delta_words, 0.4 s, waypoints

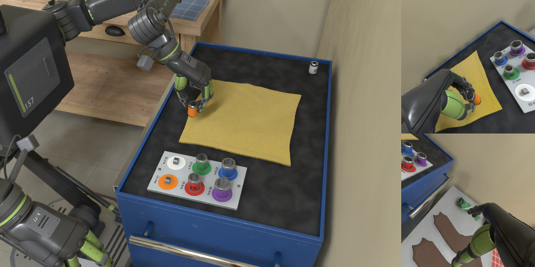R -213 609 326, 0 100 0, 96 0 -27, 96, tips 15 -12 123, 24 105 124, 6 106 125, -10 40 66, -21 39 60. L -16 613 736, -1 100 1, -99 -1 14, 12, tips 14 -31 124, 25 -62 126, 6 -55 124, -10 -43 56, -22 -41 51. Base. Camera 1674, 0 70 72, 100 0 0

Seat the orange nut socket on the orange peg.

R right 0 tipaway 0t500500500i499500500m500500500r500500500l500500500 L left 34 near 97 cw 2 close 12t504482494i496516494m500503499r500500500l500500500 B500500500
